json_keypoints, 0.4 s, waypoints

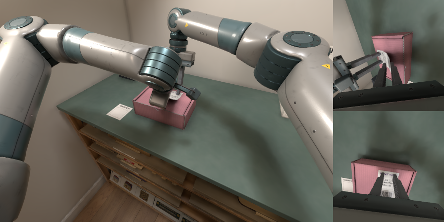R 664 98 89, -13 3 -99, -22 -98 0, 32. L 582 115 115, 69 11 -72, -73 16 -67, 15. Base. Head 12 40. Camera 137 19 423, 75 16 -65, 21 -98 0
{"right": {"points": [679.3, 94.6, 208.2, 669.8, 123.5, 89.2, 658.3, 72.9, 89.2]}, "left": {"points": [499.2, 101.9, 201.4, 568.8, 118.0, 103.3, 594.3, 112.2, 126.8]}, "base": [0.0, 0.0, 0.000], "head": [0.211, 0.700]}

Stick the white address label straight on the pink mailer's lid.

{"right": {"points": [680.1, 94.7, 201.2, 670.1, 124.3, 82.4, 658.5, 73.6, 82.2]}, "left": {"points": [465.8, 99.6, 241.4, 533.5, 115.9, 141.4, 563.9, 108.6, 169.8]}}
